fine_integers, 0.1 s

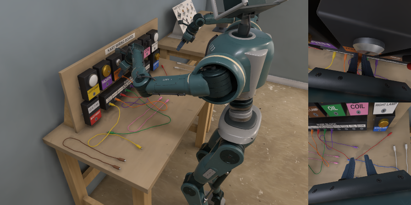R 436 -371 276, 50 12 -86, 23 -97 0, 28. L 642 -17 206, 55 -1 -84, -3 -100 -1, 12. Base. Camera -90 954 882, 38 -71 -59, -88 -47 -1
43559,-37064,27633,-29487,-3504,-8089,2771,64197,-1715,20595,30083,-468,8996,1171,0,0,0

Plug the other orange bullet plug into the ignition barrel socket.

43515,-37045,27672,-29488,-3507,-8101,2770,64005,-1666,20617,30130,-452,8942,2651,8,-1,0
